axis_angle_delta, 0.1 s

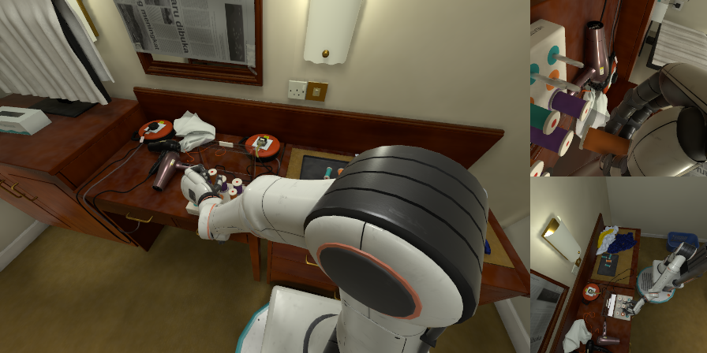R 467 478 183, 93 -1 -38, 0 100 -1, 24, tips 21 44 177, 34 89 178, 9 90 177, -14 61 80, -31 59 72. Base. Head 13 48. Camera 17 175 747, 65 15 -74, 22 -98 0

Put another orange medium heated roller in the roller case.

position: -0.1 0.0 -0.7; rotation: 0.86 0.21 0.47 1.1; gripper: 0.9; thumb: 0.1 0.8 -0.2; index: -0.1 -0.5 -0.2; middle: 0.0 -0.2 -0.1; ring: -0.1 0.0 0.0; little: 0.1 0.0 0.0
base: 0.0 0.0 0.0
